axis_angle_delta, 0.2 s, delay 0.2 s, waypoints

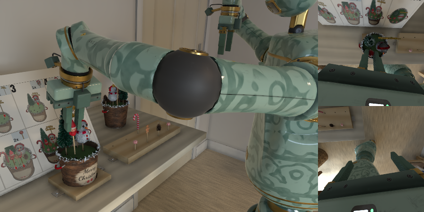R 279 -222 1171, 0 0 -100, -17 -99 0, 110. L 597 300 1021, 22 -13 -97, -52 -86 0, 15. Camera 240 799 1289, 25 -91 -34, -96 -29 5

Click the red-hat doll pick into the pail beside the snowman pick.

right position: 0.0 0.0 0.0; rotation: -0.59 -0.11 0.80 0.3
left position: -0.1 -0.2 -1.2; gripper: 0.0
